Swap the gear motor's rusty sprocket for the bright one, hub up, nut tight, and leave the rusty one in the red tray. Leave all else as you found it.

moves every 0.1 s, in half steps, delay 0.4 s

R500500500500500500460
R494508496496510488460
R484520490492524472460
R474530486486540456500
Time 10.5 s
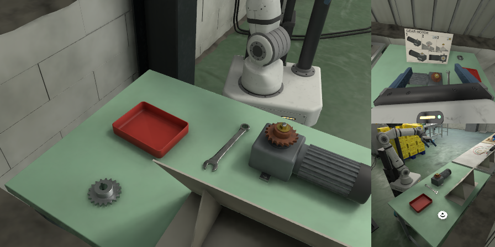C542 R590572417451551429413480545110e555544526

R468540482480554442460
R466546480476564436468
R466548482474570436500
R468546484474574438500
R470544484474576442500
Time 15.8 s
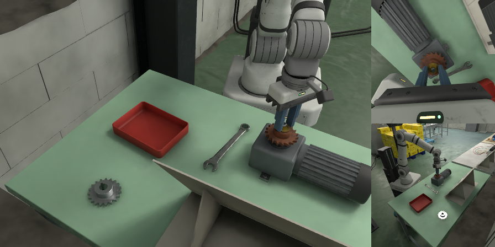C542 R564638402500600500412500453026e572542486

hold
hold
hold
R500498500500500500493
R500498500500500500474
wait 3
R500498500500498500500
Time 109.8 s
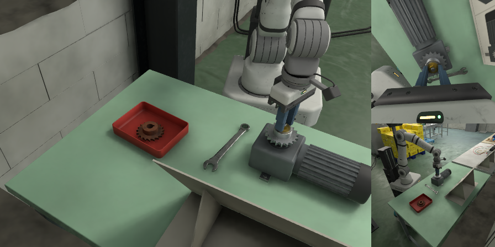C542 R564638402500600500428500431025e572542487

R500500502500392498500
R500500500500394498500
R500500500500394500500
R500500500500392500500
R500500500500392500500
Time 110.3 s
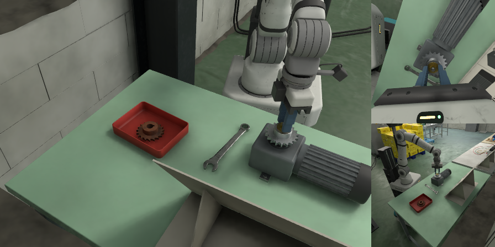C542 R564638402500600500518500402025e572542487

R500500500500394500500
R500500500500394500500
R500498500500394498500
R500498500500394498500
R500500500500394500500
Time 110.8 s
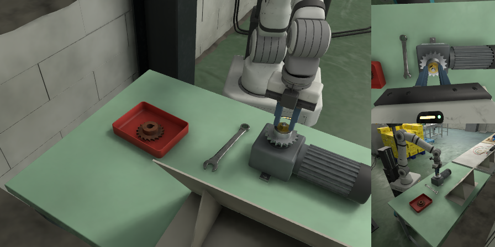C542 R564638402500600500596500473025e572542487

R500500500500392500500
R500500500500392500500
R500500500498394500500
R500500502498394500500
R500500502500394500500
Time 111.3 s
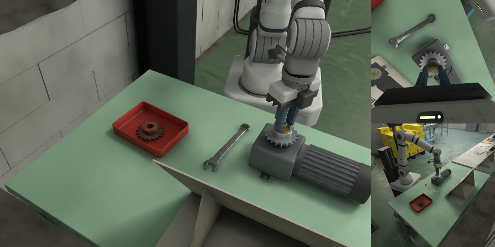C542 R564638402500600500581500558025e572542487

R500500500500394500500
R500500498500392500500
R500500500500392500500
R500500500500394498500
R500500500500394498500
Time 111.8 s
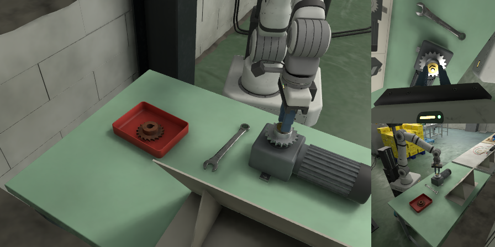C542 R564638402500600500494500600025e572542487

R500500500500418500500
R500500500500460500500
hold
hold
hold
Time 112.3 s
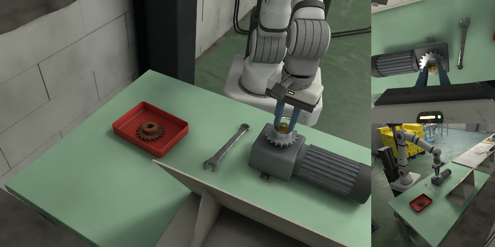C542 R564638402500600500413500550025e572542487

hold
hold
R500502502
hold
R500500500
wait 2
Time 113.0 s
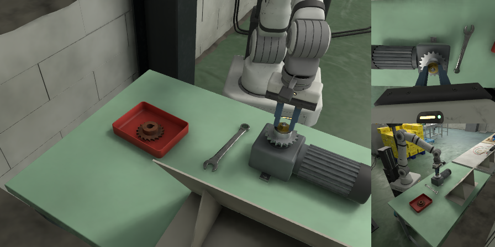C542 R564638402500600500409500541025e572542487

R500500500500500500475
hold
hold
hold
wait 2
R500500500500508500500
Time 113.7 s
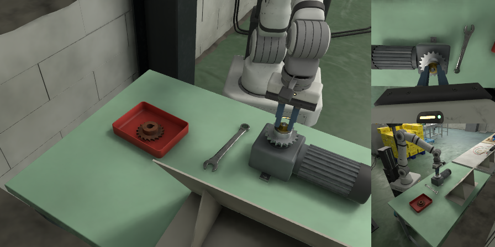C542 R564638402500600500409500541017e572542487

R500500500500546500500
R500500500500586500500
R500500500500604502500
R500500500500608502500
R500500500500610500500
R500500500500610500500
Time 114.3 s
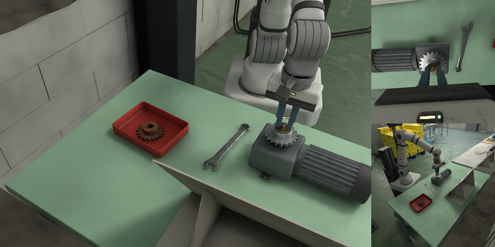C542 R564638402500600500416500554016e572542487

R500500502500610500500
R500500502502610500500
R500500502502610500500
R500500502502610500500
R500500502502610500500
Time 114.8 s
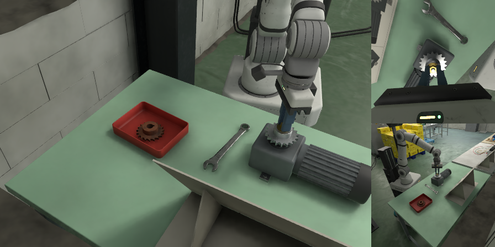C542 R564638402500600500501500600016e572542487

R500500502502610500500
R500500502502610500500
R500500502502608500500
R500500502502608500500
R500500502502610500500
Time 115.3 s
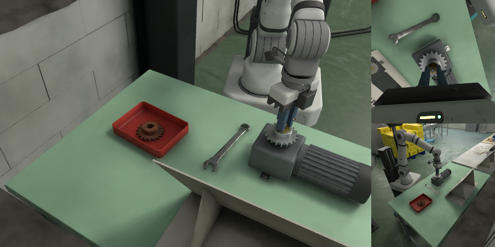C542 R564638402500600500587500550016e572542487

R500500502502610500500
R500500502502606500500
R500500502502592500500
R500500502502574500500
R500500502500556500500
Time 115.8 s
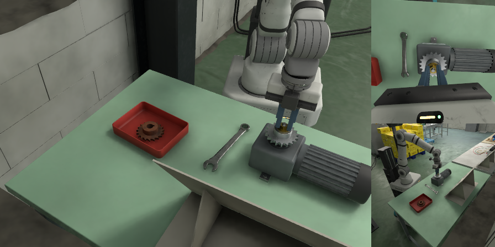C542 R564638402500600500587500451016e572542487

R500500502500544500500
R500500502502534500500
R500500502502528500500
R500500502500524500500
R500500502500520500500
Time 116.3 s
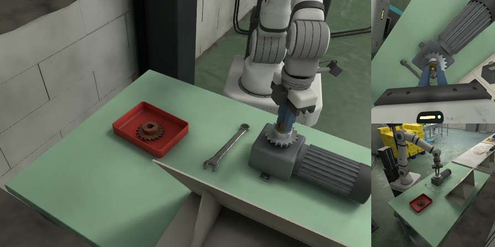C542 R564638402500600500524500403016e572542487

hold
hold
R500500502502504500512
hold
R500498500500502500500
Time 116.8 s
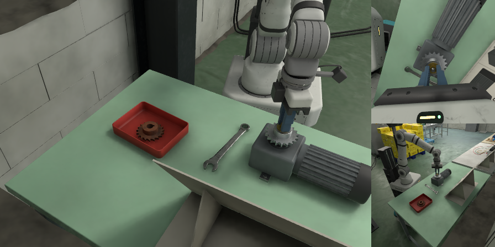C542 R564638402500600500503500400016e572542487

hold
R500494500500500500540
R500472500500500500540
R500446504500500500533
R502424520
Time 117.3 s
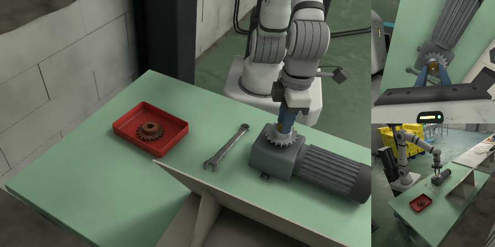C542 R564638402500600500501500400028e572542487

R502412534
R504412544
R504420546
R504440538
R502460526
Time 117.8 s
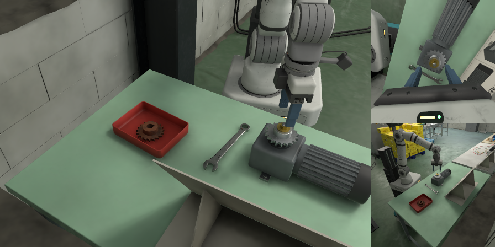C542 R564628404500600500501500400064e572541492

R500480512
hold
hold
hold
hold
